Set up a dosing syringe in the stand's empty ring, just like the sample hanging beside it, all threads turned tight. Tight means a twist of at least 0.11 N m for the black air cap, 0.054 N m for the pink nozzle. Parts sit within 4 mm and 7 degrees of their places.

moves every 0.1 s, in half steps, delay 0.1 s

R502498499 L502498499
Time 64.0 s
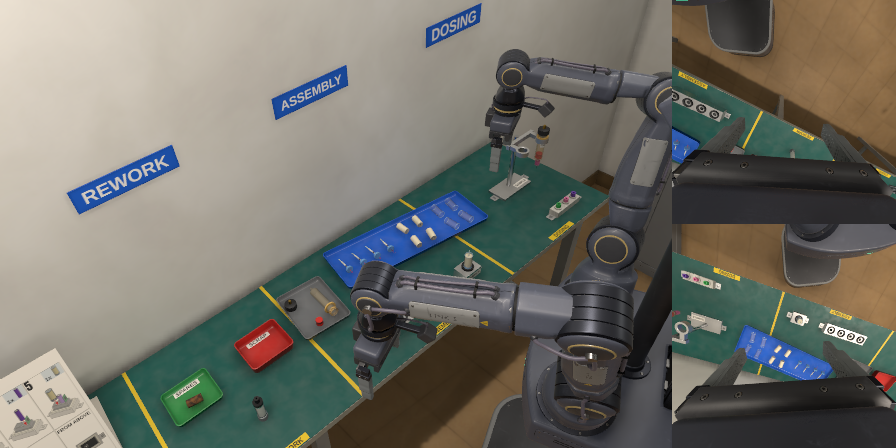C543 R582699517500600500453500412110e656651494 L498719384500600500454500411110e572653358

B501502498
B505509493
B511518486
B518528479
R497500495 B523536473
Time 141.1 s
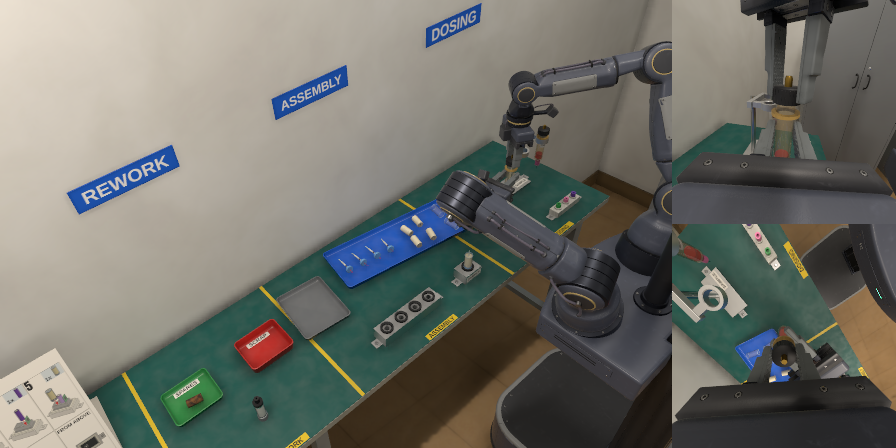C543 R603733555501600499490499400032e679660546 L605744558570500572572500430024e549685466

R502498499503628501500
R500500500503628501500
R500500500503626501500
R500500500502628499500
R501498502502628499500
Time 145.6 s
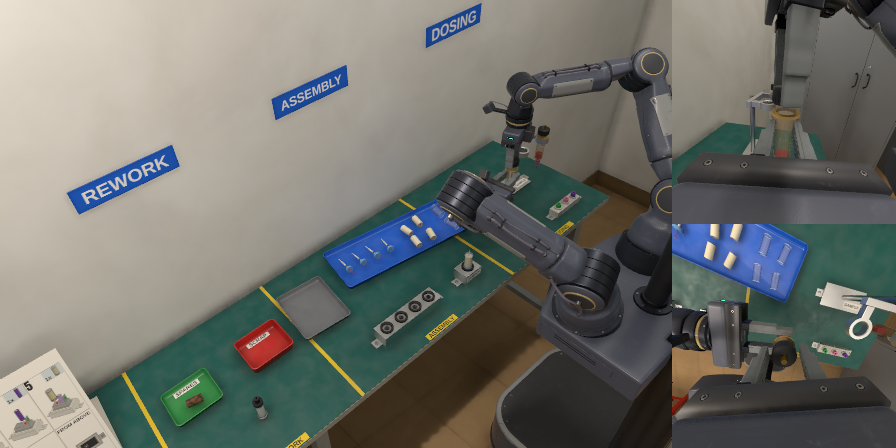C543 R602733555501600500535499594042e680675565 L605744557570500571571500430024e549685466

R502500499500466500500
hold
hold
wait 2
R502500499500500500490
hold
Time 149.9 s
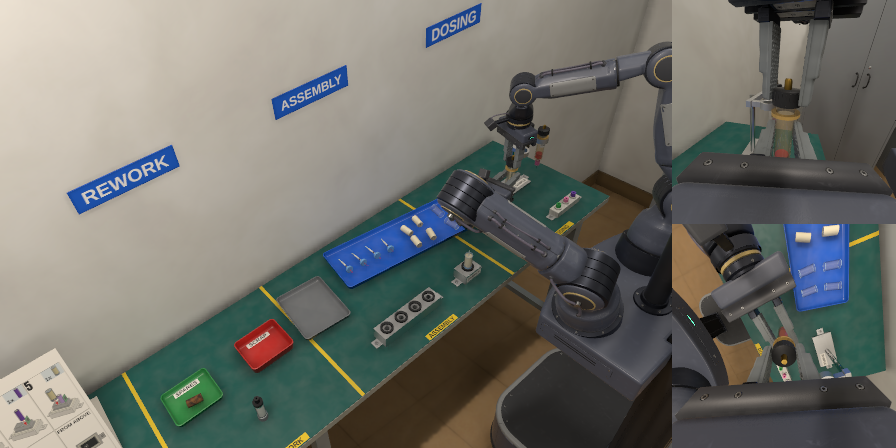C543 R602733555500600500472500596032e675654533 L605744558570501571571500430024e550685466

R502500499500550500500
R502500499500550500500
R503500501500546500500
R503500501500536500500
R502498499500494500500 L502498499500500500500
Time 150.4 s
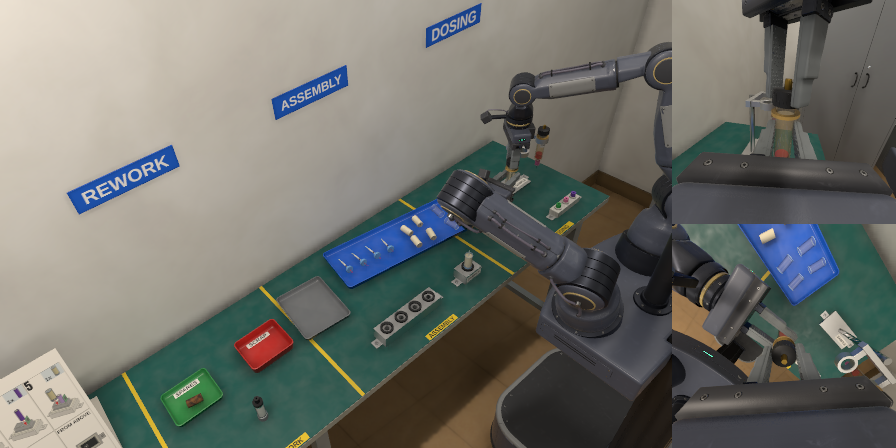C543 R602733555500600500507500600032e674654531 L605744558570501571571500430024e550685466

hold
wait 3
L503500498500502500520
hold
hold
L502498499
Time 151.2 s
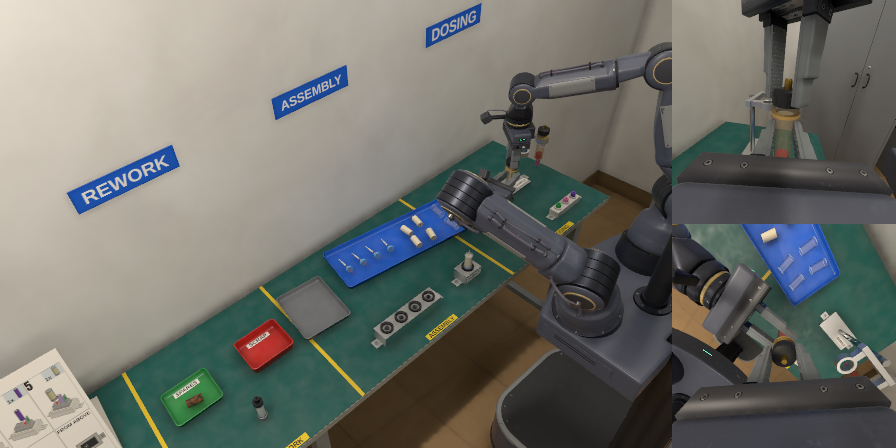C543 R602733555501600500499500600032e674654531 L605744557570501571571500430026e550685466

hold
hold
R504498499500498500500
R507498503500488500500
R510500508500474500500
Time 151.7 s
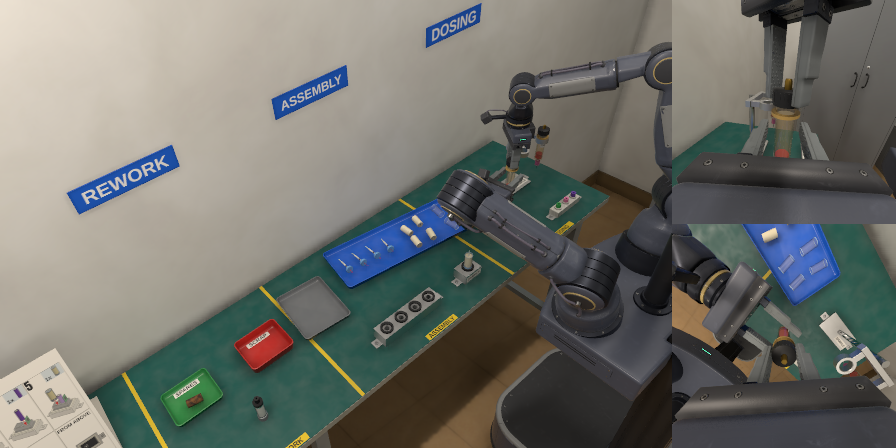C543 R603733555501600500496500600032e674654531 L605744557571501571571500429044e550685466

R517500515500452500500
R526498521500432500500
R534498526500412500500
R539500527500398500500
R543502522498390501500
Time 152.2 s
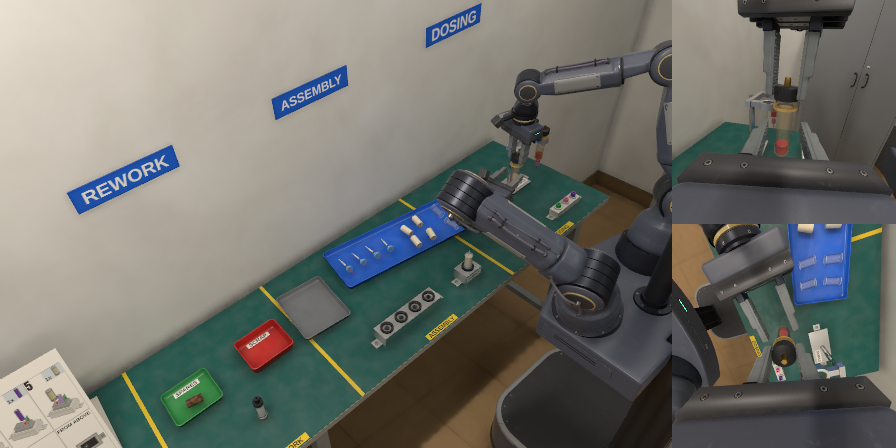C543 R610734562500600501430500572032e680654535 L605744557571501571571500429044e550685466

R546504515498390501500 L504500499
R550506507500390500500 L509504499499498503500
R552506502501392502500 L514510500498498504500
R552506499500390500500 L523518499494498506500
R552506499500390500500 L533526500491498508500
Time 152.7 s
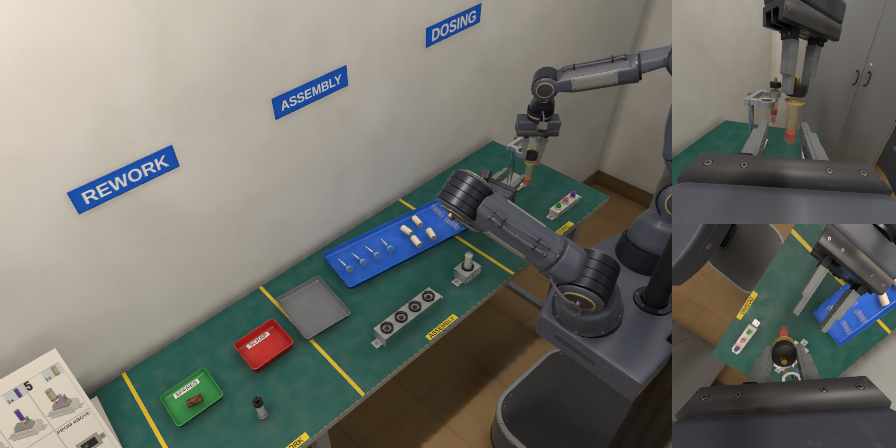C543 R621735563499600500400499494032e692653537 L608746558570504572572500430044e550685467

R552508499500390500500 L544532502489496509500
R554506498500390500500 L552538502488494510500
R554506498500390500500 L553542501486494512500
R552508499500390500500 L553542501487496513500
R549510501500392500500 L552540502489496512500
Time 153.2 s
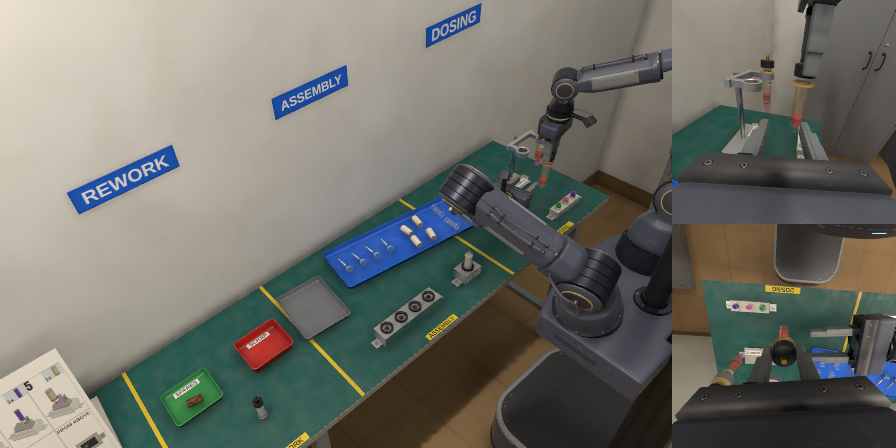C543 R635738563499600499456499410032e703653535 L621757559565519573575500433044e552686473

R548512504500392500500 L552538502489496509500
R548514507502390499500 L553538504493496507500
R545518511502388499500 L554536505494498506500
R542520513500390500500 L553534508
R543522515500390500500 L553534511
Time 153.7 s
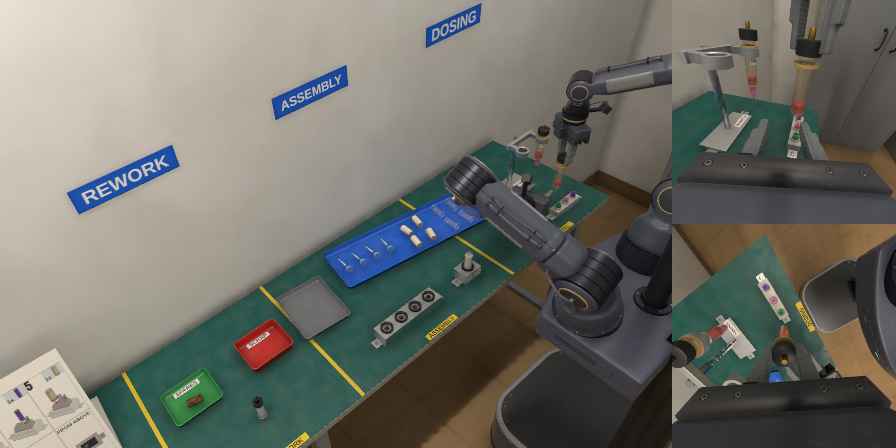C543 R647742566500600499549499413032e710653532 L634766561563526573576500435044e557690486

R543524515500392500500 L551534512
R542524516502390499500 L553532511
R538526513502390499500 L551532512
R531526511500394500500 L547528512
R524528508500404500500 L539522512
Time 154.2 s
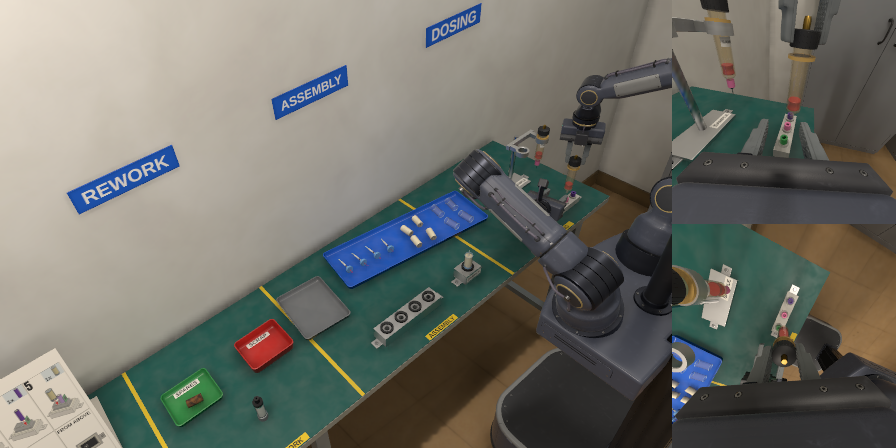C543 R656749570501600500598499479032e713653531 L646774564563526573576500435044e566697500

R518526505500416500500 L532516515
R508522502500438500500 L523512513
R502514499500460500500 L515506512
R499508498500478500500 L510502508
L506500506
